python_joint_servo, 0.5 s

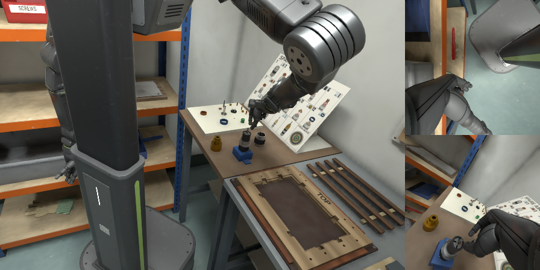R joints -61 59 11 118 83 -20 -43, 240 -322 937, 0 11 -99, 81 58 7, 5, tips 12 27 104, 13 52 105, 5 37 62, -8 34 55, -18 33 49. L joints -24 9 -8 31 10 -25 10, -112 273 624, -81 -5 -58, -56 -18 81, 81, tips 13 10 103, 18 -89 104, 3 -90 105, -11 -90 102, -24 -88 86. Torso joints 927. Base. Camera -521 -512 1375, 75 37 -55, 49 -87 9
right.servo_j([-1.065, 1.034, 0.193, 2.062, 1.450, -0.347, -0.754])
right.gripper.move(0.005)
right.move_thumb(0.012, 0.027, 0.104)
right.move_index(0.013, 0.052, 0.105)
right.move_middle(0.005, 0.037, 0.062)
right.move_ring(-0.008, 0.034, 0.055)
right.move_little(-0.018, 0.033, 0.049)
left.servo_j([-0.426, 0.156, -0.143, 0.544, 0.172, -0.428, 0.182])
left.gripper.move(0.081)
left.move_thumb(0.013, 0.010, 0.103)
left.move_index(0.018, -0.089, 0.104)
left.move_middle(0.003, -0.090, 0.105)
left.move_ring(-0.011, -0.090, 0.102)
left.move_little(-0.024, -0.088, 0.086)
torso.move(0.927)
base.move(0.000, 0.000, 0.000)

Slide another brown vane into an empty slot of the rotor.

right.servo_j([-1.099, 1.010, 0.257, 2.097, 1.434, -0.389, -0.736])
right.gripper.move(0.006)
right.move_thumb(0.013, 0.026, 0.104)
right.move_index(0.012, 0.052, 0.105)
right.move_middle(0.005, 0.036, 0.062)
right.move_ring(-0.009, 0.034, 0.055)
right.move_little(-0.018, 0.033, 0.050)
left.servo_j([-0.442, 0.159, -0.141, 0.575, 0.167, -0.443, 0.188])
torso.move(0.925)
